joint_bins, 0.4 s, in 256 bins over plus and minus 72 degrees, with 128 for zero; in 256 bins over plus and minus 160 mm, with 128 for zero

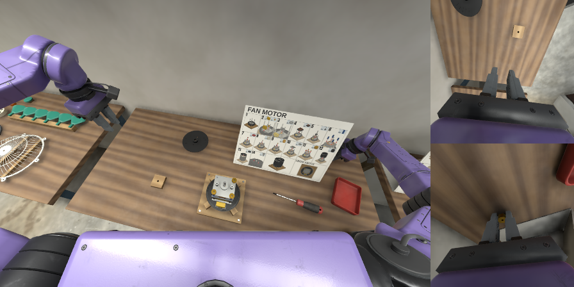R joints 46 69 114 54 83 79 70, 481 -580 19, 11 24 -96, -89 45 1, 17. L joints 157 66 31 112 80 106 -106, 443 347 327, 0 -1 -100, -97 26 0, 23. Torso joints 831. Base. Head 0 57. Camera 120 0 713, 54 0 -84, 0 -100 0

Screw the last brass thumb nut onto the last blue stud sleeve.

124 132 128 123 135 128 117 0 128 128 128 128 128 128 128 62 128 128 128 128 128 128
